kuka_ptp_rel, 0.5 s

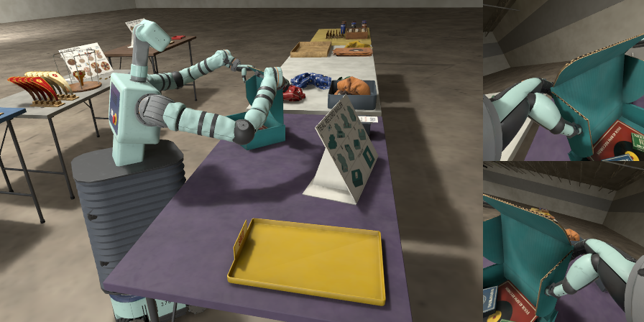R joints 70 49 -23 90 94 -71 54, 658 -121 232, 6 61 -79, 94 23 25, 57, tips 12 4 105, 17 74 105, 3 74 105. L joints 74 55 -33 90 97 -62 53, 660 119 233, 6 -60 -80, -94 23 -24, 58, tips 12 -4 104, 18 -74 105, 4 -74 105. Torso joints 154. Base. Camera -165 -1576 698, 36 83 -43, 90 -42 -6

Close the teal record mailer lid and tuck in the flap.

R: PTP_REL {A1 -10.69, A2 2.89, A3 2.68, A4 16.08, A5 -12.12, A6 6.47, A7 3.79}
R: GRIP(12.4)
R: SET_thumb({thumb_x -0.6, thumb_y 18.6, thumb_z -3.3})
R: SET_index({index_x 0.0, index_y -17.1, index_z -2.4})
R: SET_middle({middle_x 0.0, middle_y -13.9, middle_z -2.0})
L: PTP_REL {A1 -10.04, A2 4.53, A3 2.60, A4 16.36, A5 -14.86, A6 7.49, A7 6.72}
L: GRIP(53.6)
L: SET_thumb({thumb_x -1.0, thumb_y 2.2, thumb_z 0.1})
L: SET_index({index_x 0.0, index_y -0.8, index_z 0.2})
L: SET_middle({middle_x 0.0, middle_y -0.8, middle_z 0.0})
